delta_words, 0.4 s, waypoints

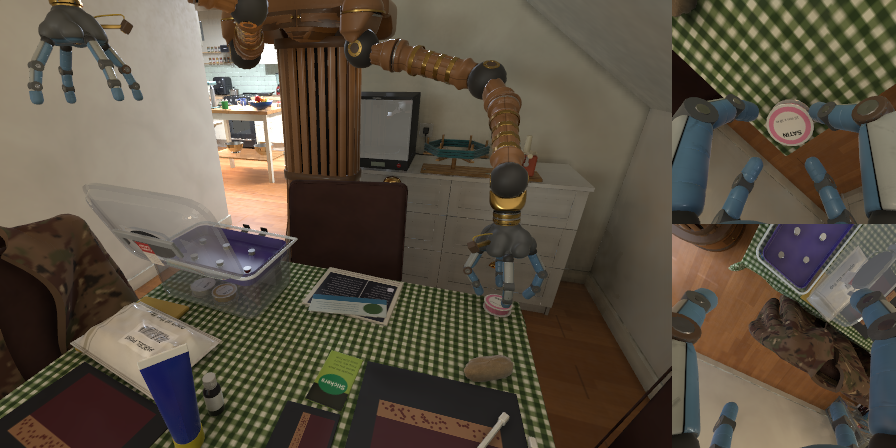R -584 50 851, 3 100 -7, -50 -4 -87, 195, tips 0 -110 179, 109 0 179, 0 109 179, -109 0 179. L 418 515 692, 8 98 -16, -94 13 30, 87, tips 0 54 179, 54 0 179, 0 -54 179, -54 0 179. Camera 572, -1 42 91, 100 1 0

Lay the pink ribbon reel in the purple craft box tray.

R right 0 tipaway 0 L left 2 down 34 away 4 tipaway 0 close 1i500500500m500500500r499500500
